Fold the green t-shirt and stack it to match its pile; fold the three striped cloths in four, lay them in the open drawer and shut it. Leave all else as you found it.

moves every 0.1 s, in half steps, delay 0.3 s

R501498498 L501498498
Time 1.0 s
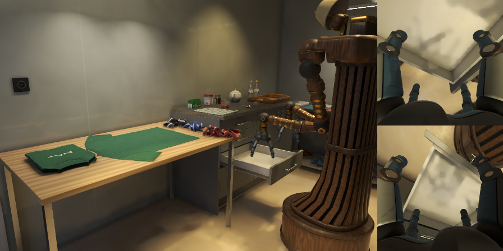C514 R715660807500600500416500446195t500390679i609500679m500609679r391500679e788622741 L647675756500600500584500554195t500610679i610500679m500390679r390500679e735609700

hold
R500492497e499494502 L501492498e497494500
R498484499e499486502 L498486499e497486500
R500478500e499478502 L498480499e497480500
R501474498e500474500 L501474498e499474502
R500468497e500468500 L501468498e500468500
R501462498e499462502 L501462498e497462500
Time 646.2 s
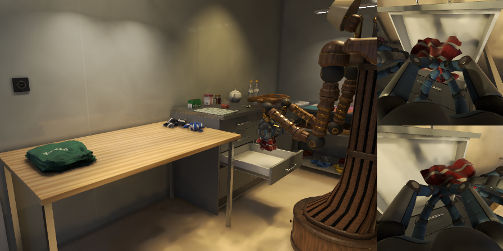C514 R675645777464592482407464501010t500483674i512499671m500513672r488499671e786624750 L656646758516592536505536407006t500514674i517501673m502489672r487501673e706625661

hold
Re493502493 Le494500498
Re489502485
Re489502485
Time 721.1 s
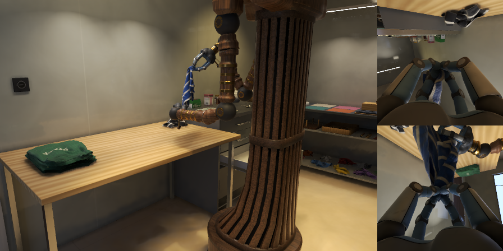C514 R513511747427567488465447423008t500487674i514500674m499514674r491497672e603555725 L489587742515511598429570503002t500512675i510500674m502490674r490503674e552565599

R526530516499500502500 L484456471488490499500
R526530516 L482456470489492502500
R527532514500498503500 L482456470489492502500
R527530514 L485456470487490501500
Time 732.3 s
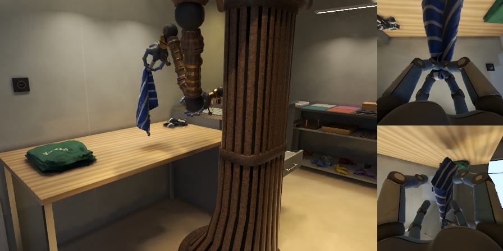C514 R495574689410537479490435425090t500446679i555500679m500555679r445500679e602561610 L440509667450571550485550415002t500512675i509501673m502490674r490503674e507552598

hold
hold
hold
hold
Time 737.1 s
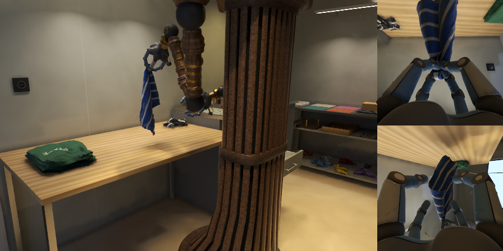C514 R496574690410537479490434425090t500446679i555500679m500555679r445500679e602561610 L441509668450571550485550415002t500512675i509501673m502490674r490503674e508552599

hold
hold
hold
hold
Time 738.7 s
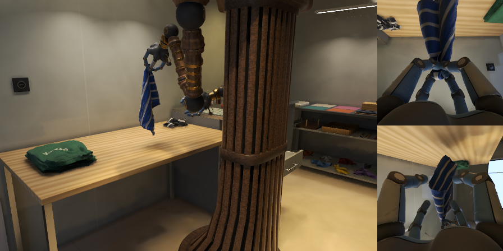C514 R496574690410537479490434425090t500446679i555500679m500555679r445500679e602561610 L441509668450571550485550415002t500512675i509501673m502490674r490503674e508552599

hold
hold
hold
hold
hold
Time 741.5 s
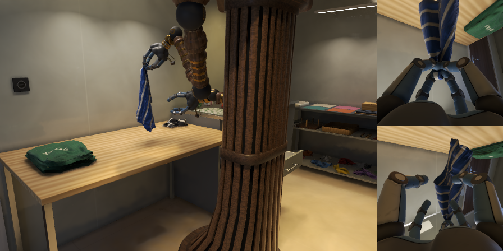C514 R473569690406525522467433434086t500447679i553500679m500553679r447500679e609556597 L433508686431571516532550419002t500512675i509501673m502490674r490503674e518537619

Re518504523
Re517504522
Re515502520
Re515502520
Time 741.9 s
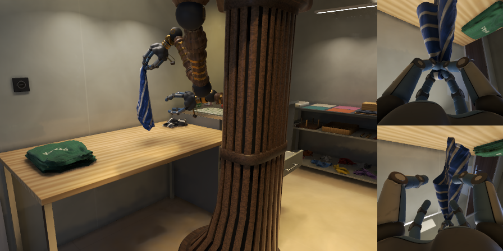C514 R471569690406523526465432435086t500447679i553500679m500553679r447500679e613556600 L432507688430571513536550421002t500512675i509501673m502490675r490503674e519535621

R500498497500502500500i499500500m500499500e515502520
R490496497500506503500r501500500e507502515 L497498505500494500500
R476494495502514504500e487502498 L493498517500484500500
R469494495502518504500e469502478 L488498524500478500500e507466535
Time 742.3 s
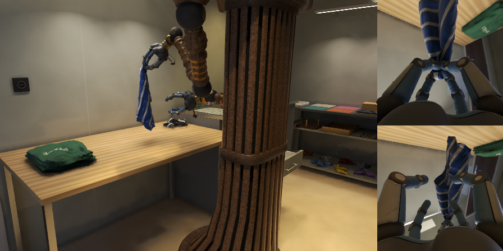C514 R471569690406523526465432435086t500447679i553500679m500553679r447500679e617557604 L432507688430570513536550421002t500512675i509501673m502490675r490503674e519535621

R466492496501518506500 L488496524500478500500e519458538
R478492497499514504500e472502480 L494496515500486500500e519468526
Re497502505
Re511502520
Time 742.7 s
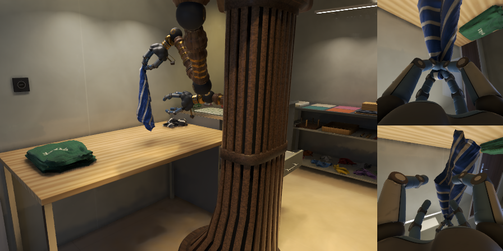C514 R467568690409521535461432438085t500447679i552500679m500552679r448500679e615557604 L430507692429571506544550425002t500512675i509501673m502490675r490503674e519531626

R501498496e511504523 L501496496502500501500
Re509504521 L500498497
Re509504521
R497498498502502501500t500501500i498500500m500499500r501500500e506502516 L498500499500498500500
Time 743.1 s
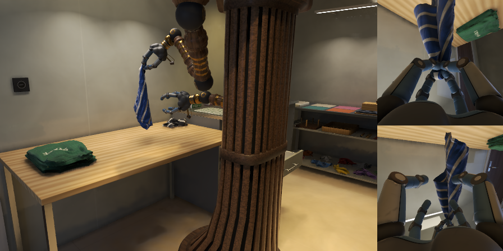C514 R464567690411520540458431441085t500447679i552500679m500552679r448500679e613557603 L429507694429571501548550428002t500512675i509501673m502490675r490503674e522527629

R483496496500508503500t500504499i494500499m500494499r506500499e482502494 L494498508500490500500
R476494495500514503500t500501500i499500500m500499500r501500500e463502476 L491496516500484500500
R483494496i501500500m500501500r499500500e472502480 L495496511501488498500
L497498500
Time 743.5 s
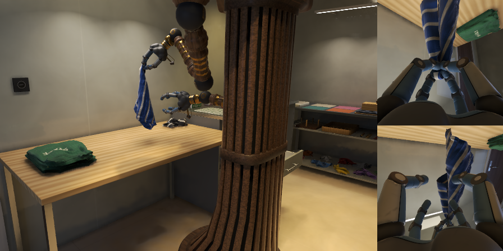C514 R464567690411519541458431441085t500447679i552500679m500552679r448500679e615558607 L429507694429570501549550429002t500512675i509501673m502490675r490503674e522527629

R501498496502500501500 Lr533497473
hold
hold
hold
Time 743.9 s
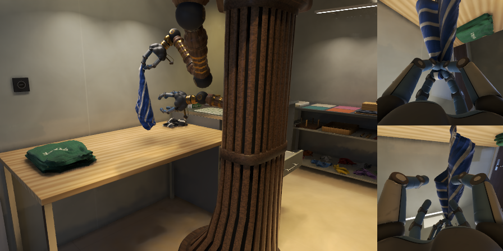C514 R460567690413518546456430444083t500449679i551500679m500551679r449500678e610558603 L428507697430571495555550433002t500512675i509501673m502489675r490503674e521523633

hold
hold
hold
hold
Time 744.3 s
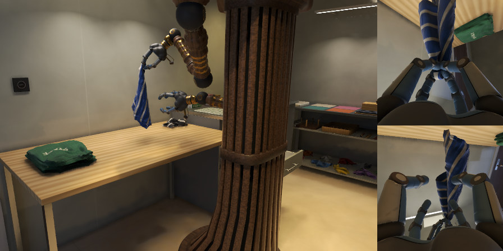C514 R460567690413517546456430443083t500449679i551500679m500552679r448500678e610558603 L428507697430571495555550433002t500512675i509501673m502489675r490503674e521523633

hold
hold
hold
hold
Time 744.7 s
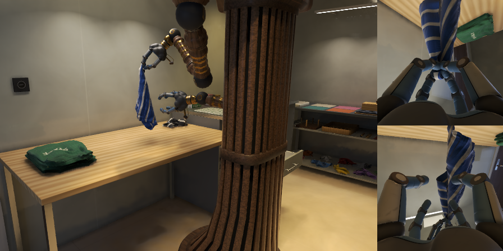C514 R460567690413517546456430443083t500449679i551500679m500552679r448500678e610558603 L428507697430571495555550433002t500512675i509501673m502489675r490503674e521523633

hold
hold
hold
hold
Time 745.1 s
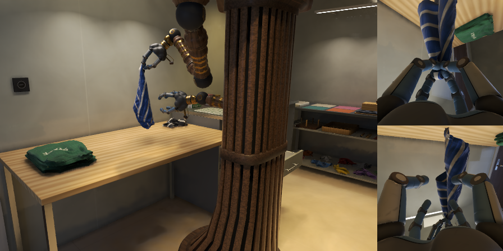C514 R460567690413517546456430443083t500449679i551500679m500552679r448500678e610558603 L428507697430571495555550433002t500512675i509501673m502489675r490503674e521523633

hold
hold
hold
hold
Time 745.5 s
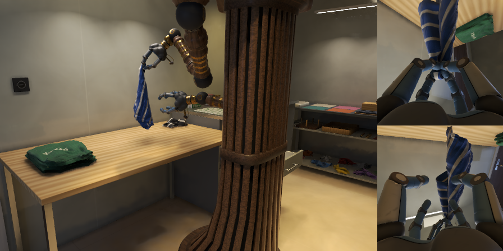C514 R460567690413517546456430443083t500449679i551500679m500552679r448500678e610558603 L428507697430571495555550433002t500512675i509501673m502489675r490503674e521523633

hold
hold
hold
hold
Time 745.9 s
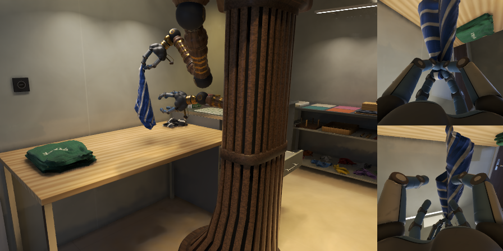C514 R460567690413517546456430443083t500449679i551500679m500552679r448500678e610558603 L428507697430571495555550433002t500512675i509501673m502489675r490503674e521523633

hold
hold
hold
hold
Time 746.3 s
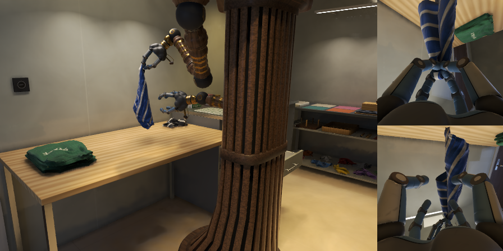C514 R460567690413517546456430443083t500449679i551500679m500552679r448500678e610558603 L428507697430571495555550433002t500512675i509501673m502489675r490503674e521523633

hold
hold
hold
hold
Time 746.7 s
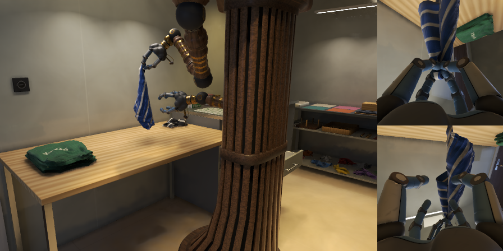C514 R460567690413517546456430443083t500449679i551500679m500552679r448500678e610558603 L428507697430571495555550433002t500512675i509501673m502489675r490503674e521523633

hold
hold
hold
hold
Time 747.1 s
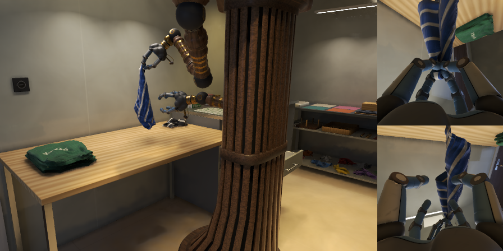C514 R460567690413517546456430443083t500449679i551500679m500552679r448500678e610558603 L428507697430571495555550433002t500512675i509501673m502489675r490503674e521523633

hold
hold
hold
hold
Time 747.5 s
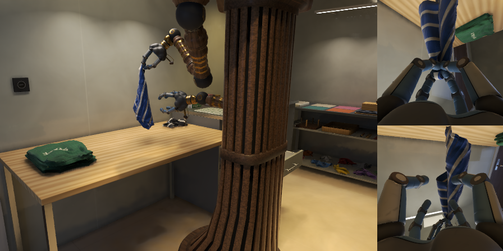C514 R460567690413517546456430443083t500449679i551500679m500552679r448500678e610558603 L428507697430571495555550433002t500512675i509501673m502489675r490503674e521523633

hold
hold
hold
hold
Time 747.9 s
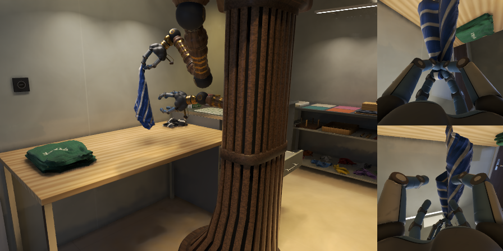C514 R460567690413517546456430443083t500449679i551500679m500552679r448500678e610558603 L428507697430571495555550433002t500512675i509501673m502489675r490503674e521523633

hold
Le482506497
Le465514495
Le457516494
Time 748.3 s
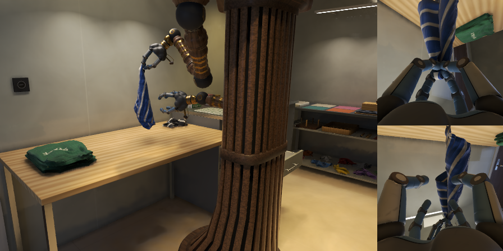C514 R460567690413517546456430443083t500449679i551500679m500552679r448500678e610558603 L428507697430571495555550433002t500512675i509501673m502489675r490503674e521523633

Le457514494
Le457512494
Le457510494
Le459510495
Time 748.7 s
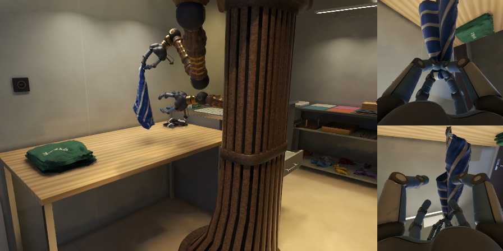C514 R460567690413517546456430443083t500449679i551500679m500552679r448500678e610558603 L428507697429571495555550433002t500512675i509501673m502489675r490503674e515526631

Le459508495
R507502500498496499500 L499498492500508500500e460514487
R517506504500492497500 L499498484500518500500e473524476
R523506506500488497500 L501498481502524501500
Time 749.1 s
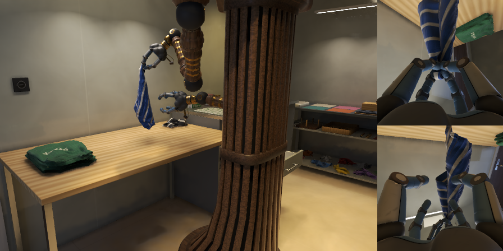C514 R460567690413517546456430443083t500449679i551500679m500552679r448500678e610558603 L428507697429571495555550433002t500512675i509501673m502489675r490503674e506528630

R524506507500486497500 L502498480502526501500
R523506509500486497500 L501498478500524500500
R521504508500486497500 L499500480500524500500
R521506508501486496500 L498498482500526500500
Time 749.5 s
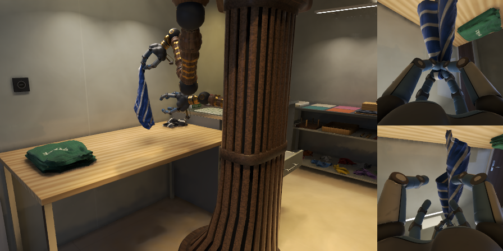C514 R463568691411519543457431442083t500449679i551500679m500552679r448500678e616558609 L428507695429570502548550428002t500512675i509501673m502490675r490503674e500533625

R521508508501486496500 L498498479502526501500
R523506506500486497500 L498498479502524501500i469499474
R523506506500486497500 L499500480500524500500
R523506509500486497500 L499500480500524500500
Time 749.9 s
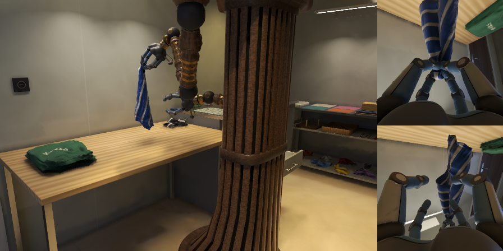C514 R468570693407521531463431437083t500449679i551500679m500552679r448500678e625557620 L428507692431570518530550419002t500512675i509501673m502490674r490503674e499539619

R523506509500486497500 L499498480502526501500
R523506506500486497500 L498498479502526501500
R523506506501488496500 L498498479500524500500
R521506508501488496500e526484550 L498500482500524500500
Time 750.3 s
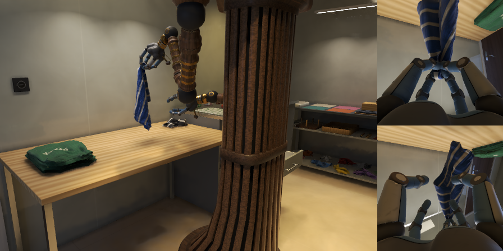C514 R473571695405524522468432434083t500449679i551500679m500552679r448500678e632555632 L428507689435570530516551415002t500512675i509501673m502490674r490503674e498543613

R521508508500486497500e527482556 L498500482500526500500
R521508508500486497500 L499498480500526500500
R523506509500486497500 L498498479502526501500
R523504506500486497500 L497498480502526501500
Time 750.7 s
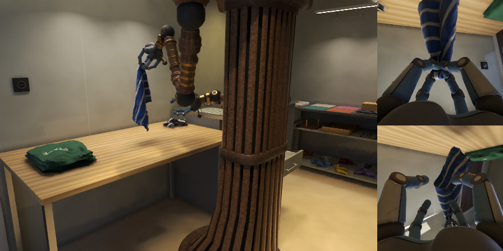C514 R478573697404527511473433431083t500449679i551500679m500552679r448500678e639552642 L428507685442569544497551414002t500512675i509501673m502490674r490503674e495547608

R523506506500486497500 L497498480500526500500
R521508508500486497500e510486534 L498500479500526500500
R521506508500486497500 L499500480500526500500
R513506506500486497500 L500498483503524500500
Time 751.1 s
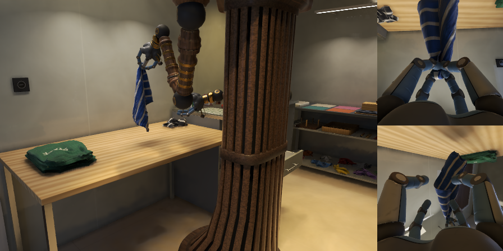C514 R483575699404528501479433429083t500449679i551500679m500552679r448500678e643548651 L428507683450568553481551416002t500512675i509501673m502490674r490503674e492549603

R499504504501486498500 L502498487503526500500
R490504503500484500500 L502500487501526498500
R488504504500484500500 L502498487501526498500
R488506504500486500500 L502498487503528500500
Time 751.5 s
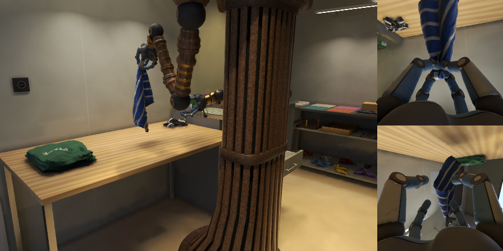C514 R487577701405531489486432428083t500449679i551500679m500552679r448500678e645546658 L429507679463568563463552423002t500512675i509501673m502490674r490503674e489551600

R489506505500486500500e474506530 L502498487503528500500e474500491
R490504503500486500500 L504498488500524500500e456502479
R492504501501488498500 L504498488500520500500e446504469
R492502501503488500500 L502500487501520498500e452504468
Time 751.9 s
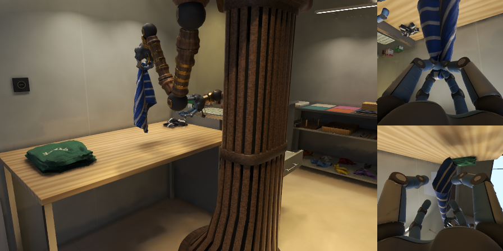C514 R485578702407531478495432426083t500449679i551500679m500552679r448500678e639548663 L430507677477567570448553433002t500512675i509501673m502490674r490503674e485551599

R492502501502488501500 L503500490503522500500e455502470
R490504503500486500500 L503498490503526500500e454498472
R488504504500486500500 L504500488501528498500e455496473
R488504504500486500500 L504498488501528498500e457496474
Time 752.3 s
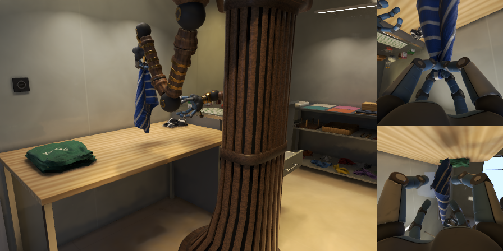C514 R483579703410531469503433426083t500449679i551500679m500552679r448500678e634548669 L431507676489567573437552442002t500512675i509501673m502490674r490503674e475551593

R489506505500484500500 L502498487503526500500e460496477
R489504505500484500500 L502498487503526500500e461494479
R489504505501486498500 L504498488502528497500e462492481
R489504505501486498500 L504498488501528498500e464490482
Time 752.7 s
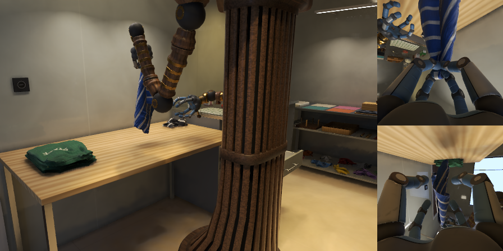C514 R481581704414531459511433427083t500449679i551500679m500552679r448500678e627548675 L432507674504567574427553457002t500512675i509501673m502490674r490503674e466551587

R489504502500486500500 L503498490503526500500e463488483
R489504502500486500500 L503498490503526500500e464488485
R488504504502484501500 L504498488501528498500e464486485
R488504504502484501500 L504498488501528498500e463484486
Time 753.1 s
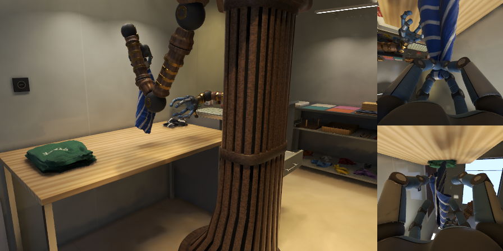C514 R479582705420531449520433429083t500449679i551500679m500552679r448500678e621547683 L434507672519566573420554473001t500512675i509502673m502490674r490503674e458549582

R490504503500486500500e460496525 L503500490503526500500e463486486
R493504500500488500500e459502513 L503498490503526500500e466484486
R495502497500492500500 L504496491501518498500e474486491
L502498494500506500500
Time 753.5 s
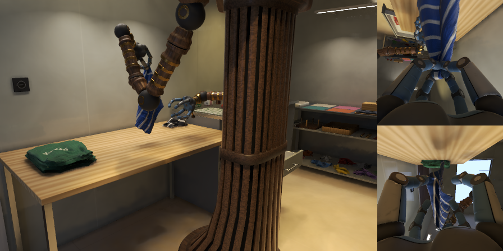C514 R476583706427531439529433432083t500449679i551500679m500552679r448500678e613545691 L435507670534565568416554491001t500512675i509502673m502490674r490503674e450547578

hold
hold
hold
hold
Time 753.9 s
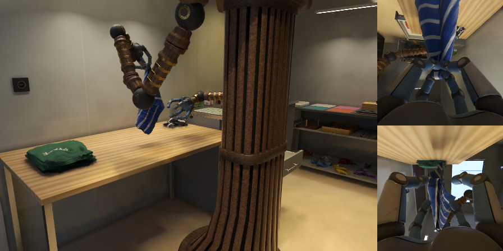C514 R475584706431531434533433434083t500449679i551500679m500552679r448500678e608545693 L436507669543564563416554502001t500512675i509502673m502490674r490503674e445545576

hold
L500500497
hold
hold
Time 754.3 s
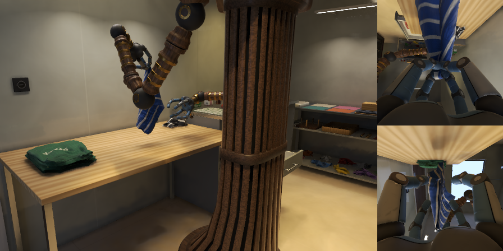C514 R475584706431531435533433434083t500449679i551500679m500552679r448500678e608545693 L436507669543564563416554502001t500512675i509502673m502490674r490503674e445545576

hold
hold
hold
hold
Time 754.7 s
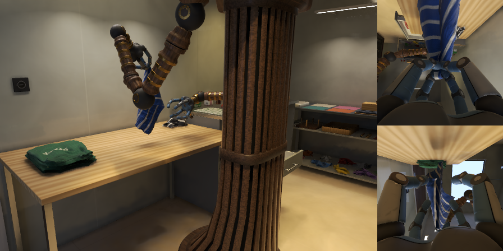C514 R475584706431531435533433434083t500449679i551500679m500552679r448500678e608545693 L436507669543564563416554502001t500512675i509502673m502490674r490503674e445545576

hold
hold
hold
hold
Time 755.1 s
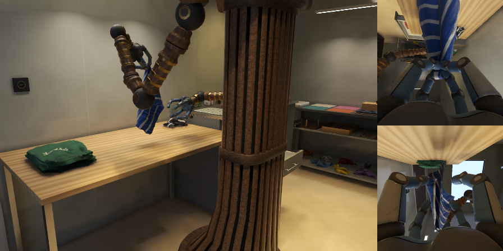C514 R475584706431531435533433434083t500449679i551500679m500552679r448500678e608545693 L436507669543564563416554502001t500512675i509502673m502490674r490503674e445545576

hold
hold
hold
hold
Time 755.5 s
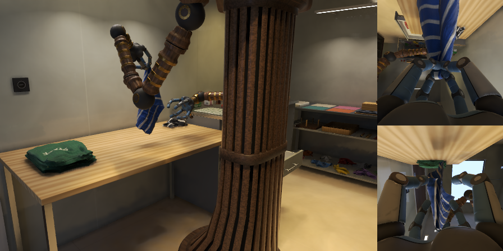C514 R475584706431531435533433434083t500449679i551500679m500552679r448500678e608545693 L436507669543564563416554502001t500512675i509502673m502490674r490503674e445545576

hold
hold
hold
hold
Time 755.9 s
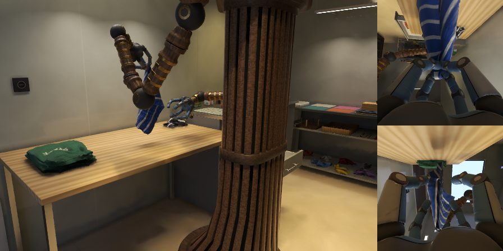C514 R475584706431531435533433434083t500449679i551500679m500552679r448500678e608545693 L436507669543564563416554502001t500512675i509502673m502490674r490503674e445545576

hold
hold
hold
hold
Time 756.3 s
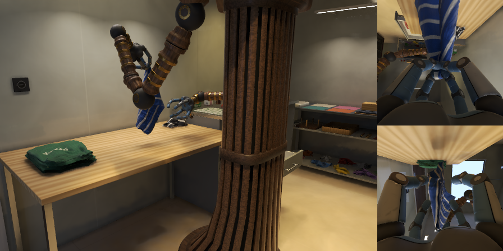C514 R475584706431531435533433434083t500449679i551500679m500552679r448500678e608545693 L436507669543564563416554502001t500512675i509502673m502490674r490503674e445545576

hold
hold
hold
hold
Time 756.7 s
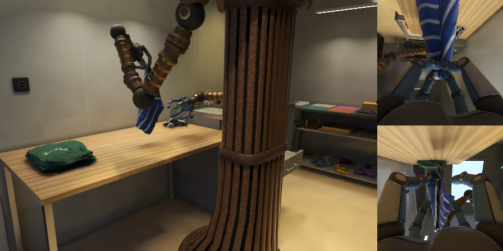C514 R475584706431531435533433434083t500449679i551500679m500552679r448500678e608545693 L436507669543564563416554502001t500512675i509502673m502490674r490503674e445545576

hold
hold
hold
hold
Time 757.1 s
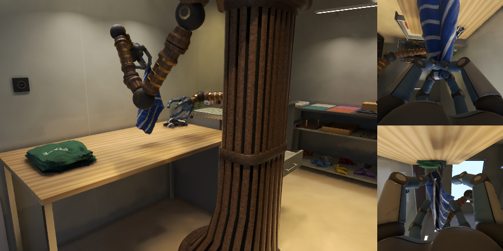C514 R475584706431531435533433434083t500449679i551500679m500552679r448500678e608545693 L436507669543564563416554502001t500512675i509502673m502490674r490503674e445545576

hold
hold
hold
hold
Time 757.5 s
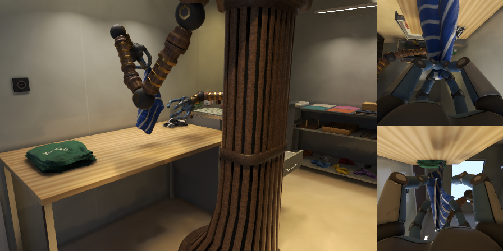C514 R475584706431531435533433434083t500449679i551500679m500552679r448500678e608545693 L436507669543564563416554502001t500512675i509502673m502490674r490503674e445545576

hold
hold
hold
hold
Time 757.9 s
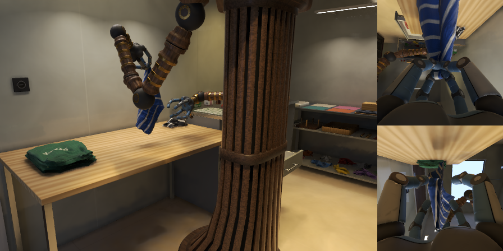C514 R475584706431531435533433434083t500449679i551500679m500552679r448500678e608545693 L436507669543564563416554502001t500512675i509502673m502490674r490503674e445545576

hold
hold
R516496499505510493500t500501500i499500500m500499500 L515510479e505510476
R534494497506520487500t500502499i496500499m500496499r503500499 L529522462501502498500e513522450
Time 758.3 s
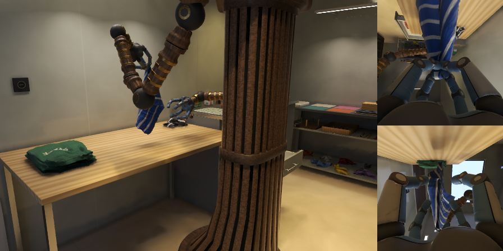C514 R475584706431531435533433434083t500449679i551500679m500552679r448500678e608545693 L436507669543564563416554502001t500512675i509502673m502490674r490503674e445545576

R543490494506524487500t500509498i486500497m500486497r513500497e560512450 L538524453e519526442
R543490491509524487500t500503500i497500500m500497500r504500500 L538522453503500500500e522524442
R539492493509524487500t500504499i494500499m500494499r506500499 L536526457e525524444
R538494495506524487500t500498502i503500502m500503502r497500502 L534528458501502498500e529522449
